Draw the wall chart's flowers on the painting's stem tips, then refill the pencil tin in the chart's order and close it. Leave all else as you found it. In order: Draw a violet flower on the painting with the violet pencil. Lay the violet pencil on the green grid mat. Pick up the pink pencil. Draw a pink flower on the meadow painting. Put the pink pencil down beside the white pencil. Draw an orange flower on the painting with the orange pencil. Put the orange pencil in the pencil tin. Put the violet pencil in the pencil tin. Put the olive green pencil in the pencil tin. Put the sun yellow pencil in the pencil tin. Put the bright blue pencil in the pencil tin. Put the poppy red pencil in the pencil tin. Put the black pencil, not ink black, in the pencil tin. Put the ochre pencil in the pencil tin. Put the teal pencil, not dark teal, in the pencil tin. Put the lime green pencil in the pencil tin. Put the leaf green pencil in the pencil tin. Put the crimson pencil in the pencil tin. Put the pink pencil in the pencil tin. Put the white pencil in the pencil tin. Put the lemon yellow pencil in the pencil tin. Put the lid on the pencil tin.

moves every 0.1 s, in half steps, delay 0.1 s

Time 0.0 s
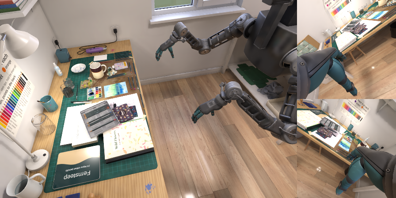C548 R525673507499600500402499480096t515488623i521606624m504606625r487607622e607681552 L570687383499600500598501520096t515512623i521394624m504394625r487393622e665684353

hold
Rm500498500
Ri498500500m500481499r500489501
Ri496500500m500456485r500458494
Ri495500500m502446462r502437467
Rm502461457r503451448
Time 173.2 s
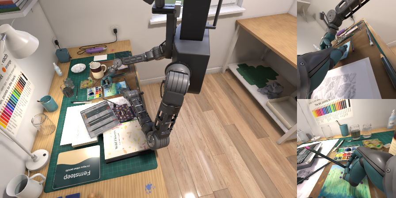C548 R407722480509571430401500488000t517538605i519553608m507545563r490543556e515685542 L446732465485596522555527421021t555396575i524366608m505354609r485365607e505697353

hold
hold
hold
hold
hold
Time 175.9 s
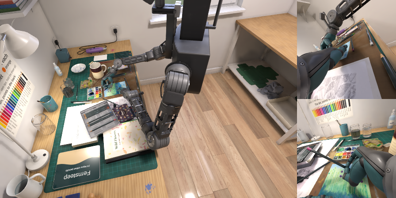C548 R408722480509571430401500488000t518537605i519553608m507545563r490543556e515686542 L446732465485596522555527421021t555396575i524366608m505354609r485365607e505697353

R497500494
R503502491
R507502495
R508502501
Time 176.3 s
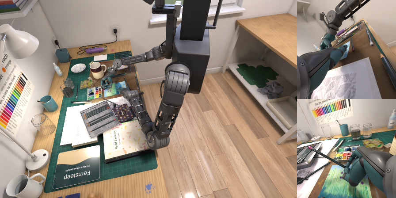C548 R408722479509571430401500488000t518537605i519553608m507545563r490543556e515686542 L446732465485596522555527421021t555396575i524366608m505354609r485365607e505697353

R507502505
R503502506
R498502502
R496500499
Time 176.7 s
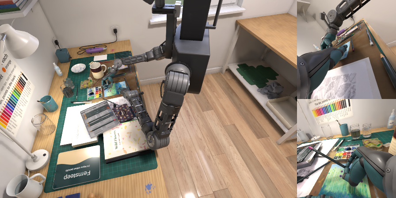C548 R408722480509571430401500488000t518537605i519553608m507545563r490543556e515686542 L446732465485596522555527421021t555396575i524366608m505354609r485365607e505697353

R497500494
R501502492
R507502493
R508502499
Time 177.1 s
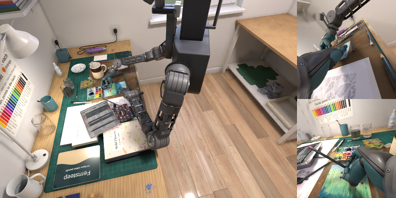C548 R408722479509571430401500488000t518537605i519553608m507545563r490543556e515686542 L446732465485596522555527421021t555396575i524366608m505354609r485365607e505697353

R505502503
hold
hold
hold
R502498500
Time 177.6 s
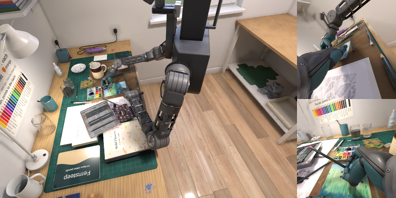C548 R408722479509571430401500488000t518537605i519553608m507545563r490543556e515686542 L446732465485596522555527421021t555396575i524366608m505354609r485365607e505697353

R502496500
R502496500
hold
hold
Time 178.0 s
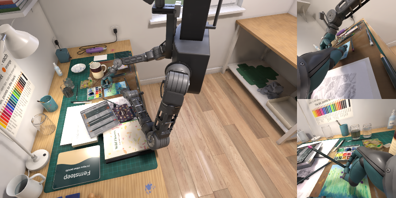C548 R408721480509571430401500488000t518537605i519553608m507545563r490543556e515685542 L446732465485596522555527421021t555396575i524366608m505354609r485365607e505697353

hold
R496502499
R492504499
R494506499
hold
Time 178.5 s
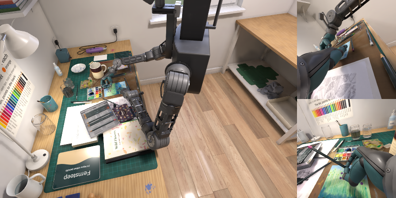C548 R406722480509571430401500488000t518537605i519553608m507545563r490543556e514685541 L446732465485596522555527421021t555396575i524366608m505354609r485365607e505697353

R506502497
R507502495
R510504498
R509502503
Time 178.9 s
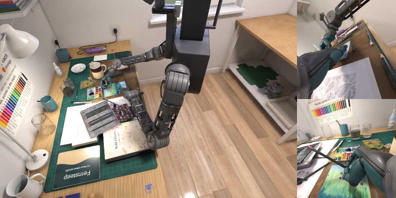C548 R407722479509571430401500488000t518537605i519553608m507545563r490543556e515686542 L446732465485596522555527421021t555396575i524366608m505354609r485365607e505697353

R503502506
R497502505
R496502501
R497502494
